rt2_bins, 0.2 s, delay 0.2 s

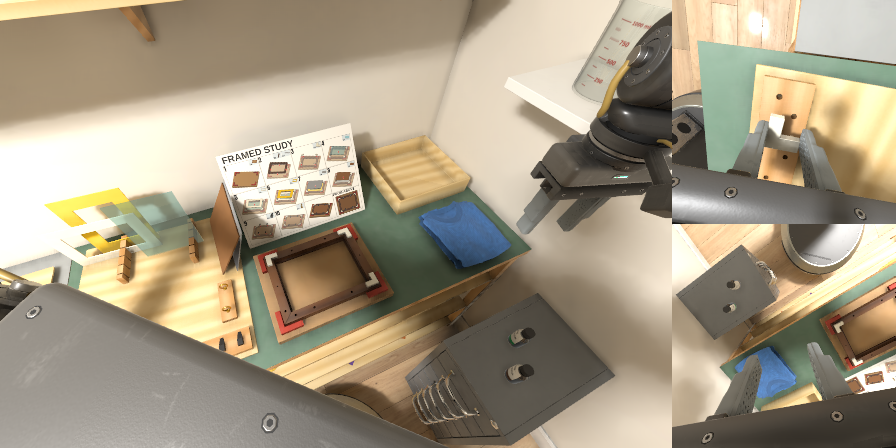R 450 -170 462, 0 0 -100, -42 91 0, 50. L -3 605 59, 0 0 -100, 80 60 0, 34. Base. Head 20 52. Camera 120 26 769, 58 21 -79, 34 -94 0

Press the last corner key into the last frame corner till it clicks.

0 128 128 128 128 128 128 138 157 96 130 128 128 97 199 128 128 128 128 128
